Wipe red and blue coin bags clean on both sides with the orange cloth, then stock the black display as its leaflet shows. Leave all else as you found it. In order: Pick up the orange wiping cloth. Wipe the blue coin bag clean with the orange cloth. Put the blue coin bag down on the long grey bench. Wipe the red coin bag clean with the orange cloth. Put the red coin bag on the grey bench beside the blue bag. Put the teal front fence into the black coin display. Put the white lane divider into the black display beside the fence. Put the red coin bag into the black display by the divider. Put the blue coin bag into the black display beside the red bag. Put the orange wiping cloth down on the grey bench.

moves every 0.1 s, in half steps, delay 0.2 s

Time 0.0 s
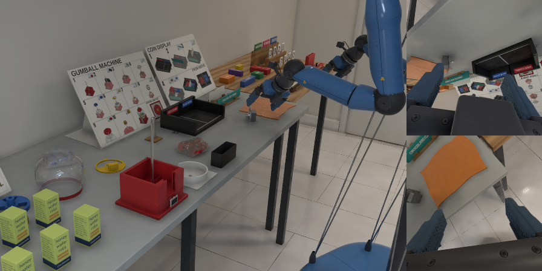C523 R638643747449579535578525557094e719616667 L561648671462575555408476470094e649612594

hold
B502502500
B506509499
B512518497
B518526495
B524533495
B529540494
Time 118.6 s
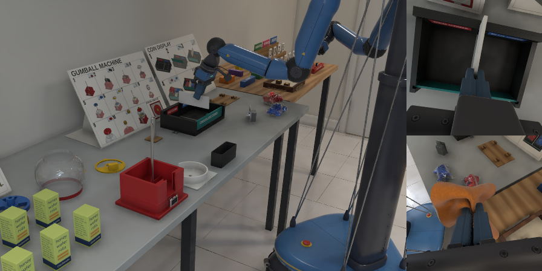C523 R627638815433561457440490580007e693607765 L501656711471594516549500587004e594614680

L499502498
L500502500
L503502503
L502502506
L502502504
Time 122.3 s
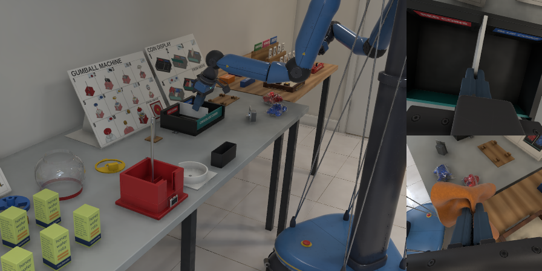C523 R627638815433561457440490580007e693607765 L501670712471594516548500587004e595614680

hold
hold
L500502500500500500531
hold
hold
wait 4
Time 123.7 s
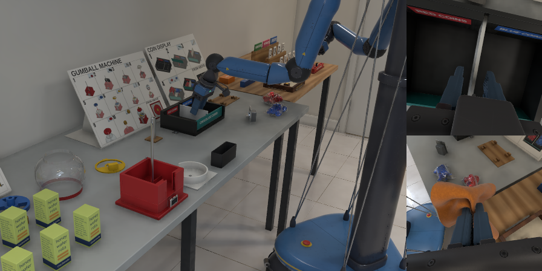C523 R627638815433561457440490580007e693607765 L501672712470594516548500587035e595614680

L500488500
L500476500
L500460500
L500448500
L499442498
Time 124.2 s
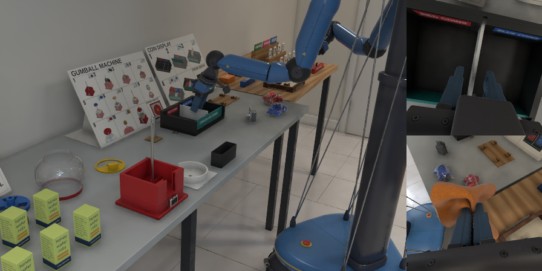C523 R627638815433561457440490580007e693607765 L501666712470594516548500587035e595614680

L499452498
L500468500
L500484500
hold
hold
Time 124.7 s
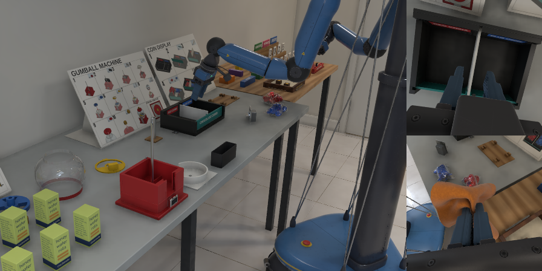C523 R627638815433561457441490580007e693607765 L501655712470594516548500587035e594614680

L512500512497510497540
L526500531494520496540
L544502553491534495540
L562504572489548494540
L573504582486556493540
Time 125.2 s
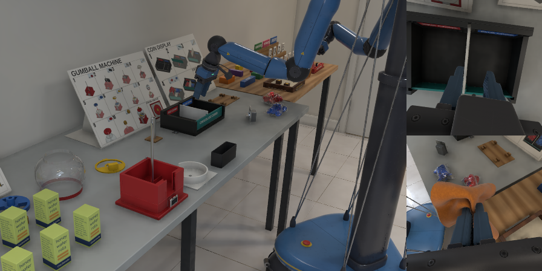C523 R627638815433561457440490580007e693607765 L506656718475596516561502579035e594614682

L581504586486562493540
L583504585490564491500
L584506582492562492500
L588508581493562494500
L589508580493564494500
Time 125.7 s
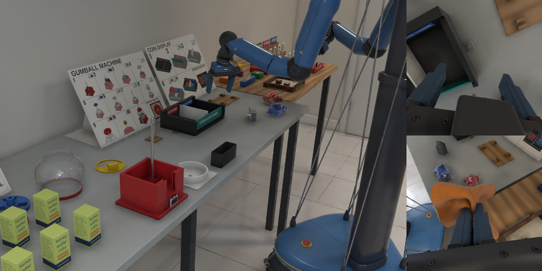C523 R627638815433561457440490580007e693607765 L528657741491598515595504532087e597614686

L590506577495564493500
L592504577497562493500
L593504574500562494500
L594504571502562495500
L596502571502562495500
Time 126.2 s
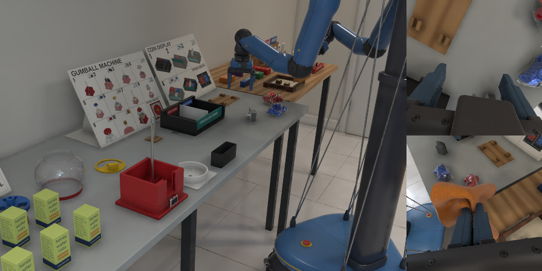C523 R627638815433561457440490580007e693607765 L554659763504599511596500472087e599613693

L597502568505560496500
L593500563505556496500
L584498556506550498500
L563498541506538498500
L540498524504524498500
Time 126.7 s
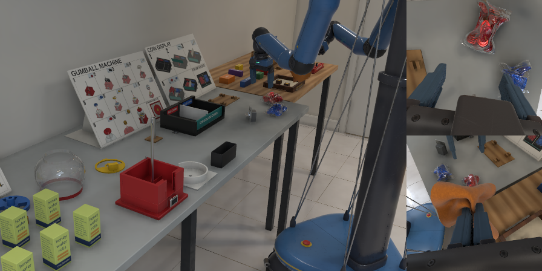C523 R627638815433561457440490580007e693607765 L580659780512599510567499425087e602611701

L520498511
L504498505502502499500
L498500501
hold
L500502500
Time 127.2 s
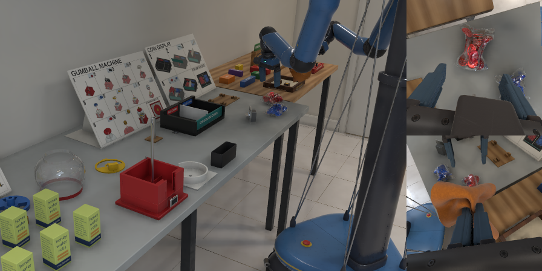C523 R627638815433561457440490580007e693607765 L585659784514599510558500418087e603611703

L505508502
L509518507
L514532512
L518544516
L520550518
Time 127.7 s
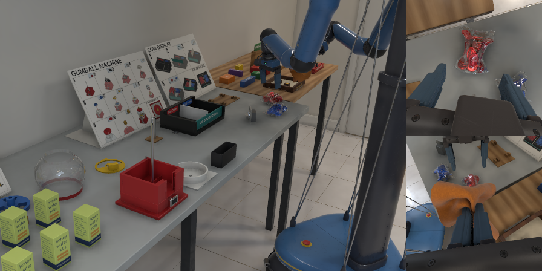C523 R627638815433561457441490580007e693607765 L587664785514598510558500419087e604611704

L519548514
L513544510
L509540505502500499500
L506534504
L505530502
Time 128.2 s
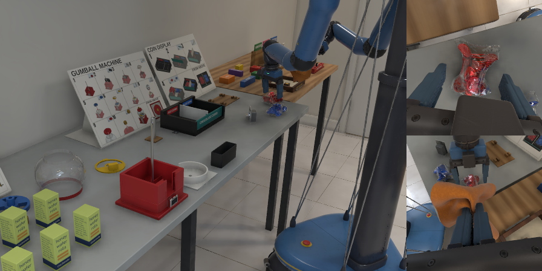C523 R627638815433561457441490580007e693607765 L591677789514598510558500418087e604610707

L503524503
L503516501
hold
hold
hold
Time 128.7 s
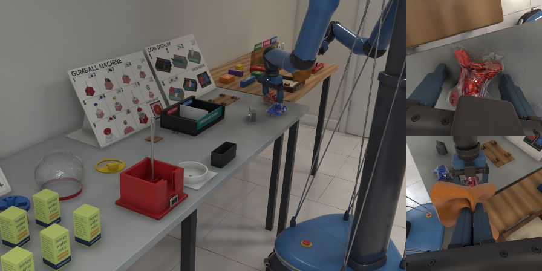C523 R627638815433561457440490580007e693607765 L592683790515598510558500418087e604609708

L499500498500500500497
L500500500500500500496
hold
hold
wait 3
L500500500500500500497
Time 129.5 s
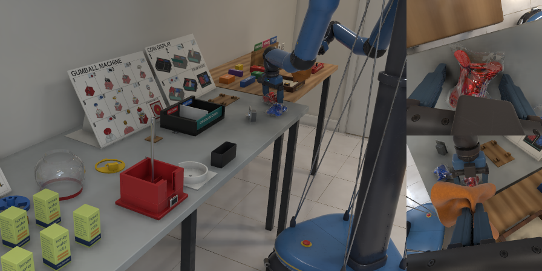C523 R627638815433561457441490580007e693607765 L592683790515598510558500418083e604609708

hold
L500498500500500500497
hold
L499500498500500500497
hold
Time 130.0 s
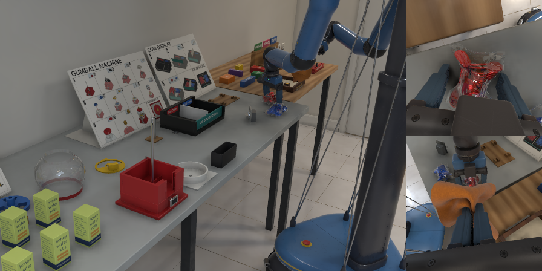C523 R627638815433561457440490580007e693607765 L592683790515598510558500418077e604609708

L500500500500500500497
hold
L500498500500500500497
hold
L500500500500500500497
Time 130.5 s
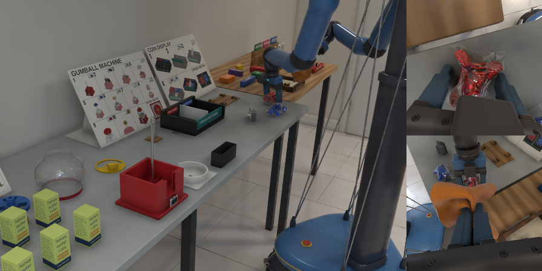C523 R627638815433561457440490580007e693607765 L592683790515598510558500418068e604609708

hold
L502498499500500500497
hold
L499500498500500500497
hold
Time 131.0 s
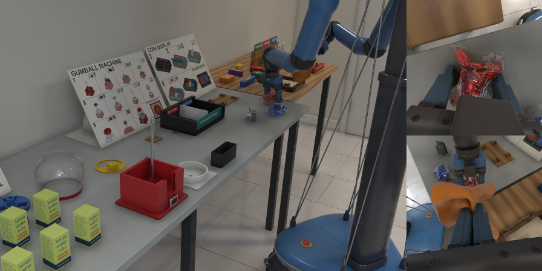C523 R627638815433561457440490580007e693607765 L592682790515598510558500418062e604609708

L500500500500500500497
hold
L500498500500500500497
hold
L500500500500500500497
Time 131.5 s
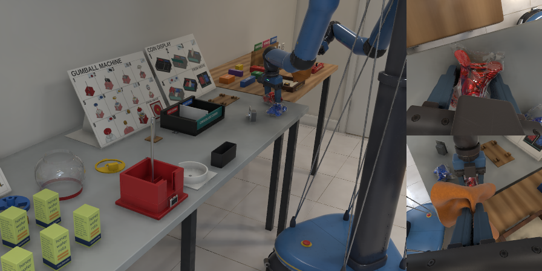C523 R627638815433561457440490580007e693607765 L592683789515598510558500418053e604609708

hold
L500500500500500500497
hold
L500498500500500500497
hold
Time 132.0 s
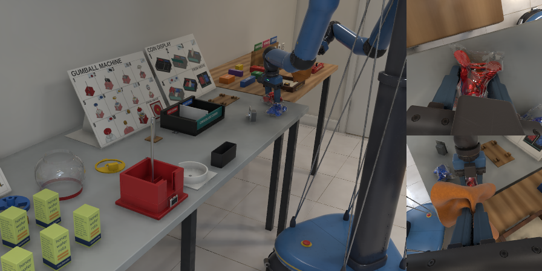C523 R627638815433561457441490580007e693607765 L592683790515598510558500418048e604609708

L500500500500500500497
hold
L500498500500500500497
hold
L500500500500500500497
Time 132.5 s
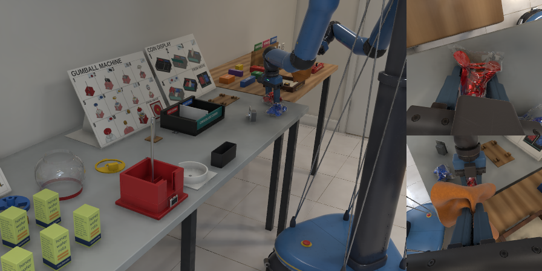C523 R627638815433561457440490580007e693607765 L592683790515598510558500418040e604609708

hold
L501498497500500500497
L501496497
L500494500
L500486500
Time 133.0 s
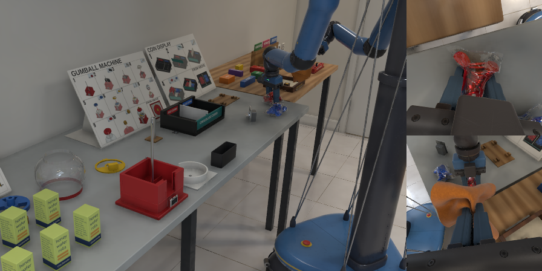C523 R627638815433561457440490580007e693607765 L592682789515598510558500418035e604609708

L498474501
L497462499
L499450498500498500497
L499442498500498500496
L499440498500500500509
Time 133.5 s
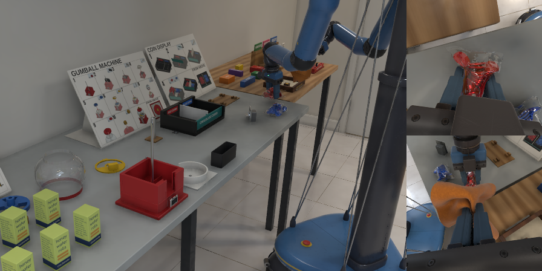C523 R627638815433561457440490580007e693607765 L592674789515598510559500419035e604610706

L499450498
L500466500
L500480500
L500492500
hold
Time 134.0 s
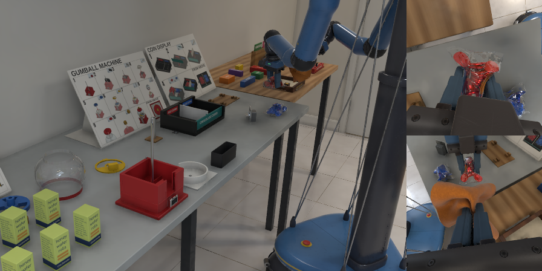C523 R627638815433561457440490580007e693607765 L592663789515598510559500419035e604610706

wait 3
L486494493498494501500
L469490483496486500500
L447488470495476498500
L426486457493466499500
L416484448491460499500
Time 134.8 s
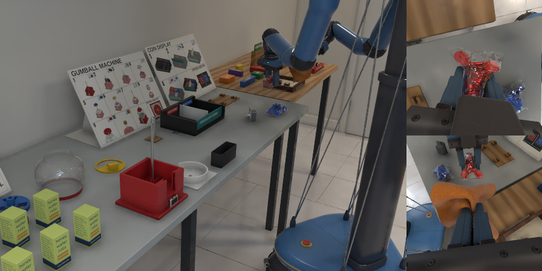C523 R627638815433561457441490580007e693607765 L587661787514599509565498424035e603610705

L414486443489458500500
L413488441491456499500
L412488439492456501500
L413490436492456501500
L415492436492454501500
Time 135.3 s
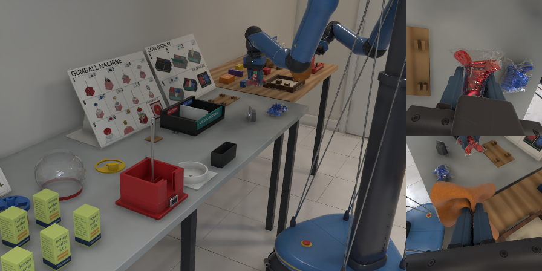C523 R627638815433561457441490580007e693607765 L563658772512599507589492455035e597611700

L417492435494454502500
L418490432495454504500
L419490430495454504500
L419490430497454503500
L421490429498454505500
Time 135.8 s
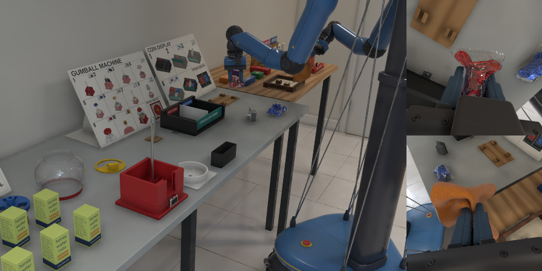C523 R627638815433561457441490580007e693607765 L539656754508600506600492498035e591611695

L423492428499454507500
L424492426499454507500
L424492426500454506500
L426494425502456506500
L428498421503456507500
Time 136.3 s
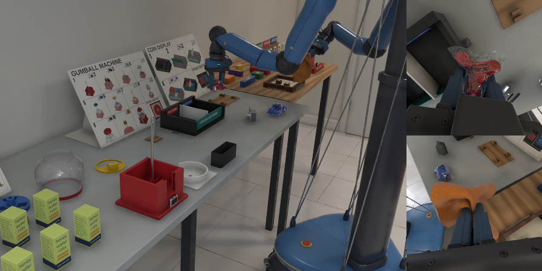C523 R627638815433561457441490580007e693607765 L517653733500600507591497542035e584610690

L430502421504456509500
L434510419504456509500
L439518421504458509500
L449524428503462507500
L463522448502472506500
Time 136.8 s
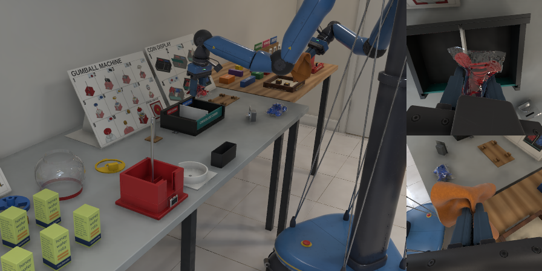C523 R627638815433561457441490580007e693607765 L497655711490599509565499576035e579609684

L478516468502482506500
L489508485
hold
hold
hold
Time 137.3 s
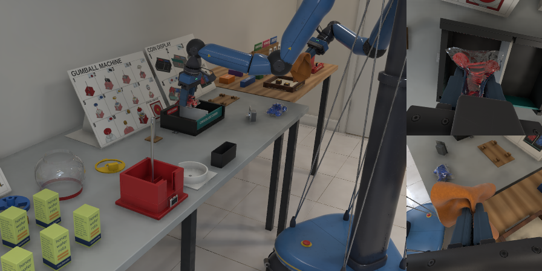C523 R627638815433561457440490580007e693607765 L490660701485598509549500587035e577608681

hold
hold
L502508499
L502518499
L502532499
L500544500
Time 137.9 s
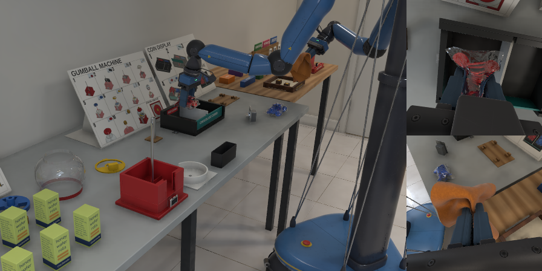C523 R627638815433561457440490580007e693607765 L490662701485598509550500587035e578608681

L500550500
L500550500
L500544500
L500532500
L502520499
